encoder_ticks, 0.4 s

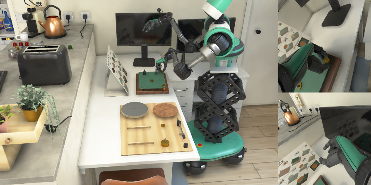R joints 42 16 -8 117 7 -91 79, 604 -199 382, 59 50 -64, 65 -76 1, 20, tips 14 23 124, 15 71 126, 7 44 74, -10 40 66, -22 39 59. L joints 53 14 -77 97 19 -72 52, 448 -109 71, 2 1 -100, -89 46 -2, 18, tips 14 -31 124, 24 -64 125, 5 -64 124, -10 -40 62, -21 -40 55. Torso joints 265. Base. Camera 184 1952 1034, 19 -85 -49, -98 -21 -2
2521,2225,1957,3374,2130,1013,2950,20,14,23,124,15,71,126,7,44,74,-10,40,66,-22,39,59,2656,2208,1174,3155,2269,1234,2645,18,14,-31,124,24,-64,125,5,-64,124,-10,-40,62,-21,-40,55,265,0,0,2048

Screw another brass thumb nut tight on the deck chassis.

2521,2225,1956,3373,2130,1013,2950,20,15,23,124,15,70,126,7,44,74,-10,40,65,-21,39,59,2667,2223,1171,3155,2309,1277,2583,3,18,-58,113,22,-51,121,5,-52,119,-10,-40,59,-21,-40,52,265,0,0,2048
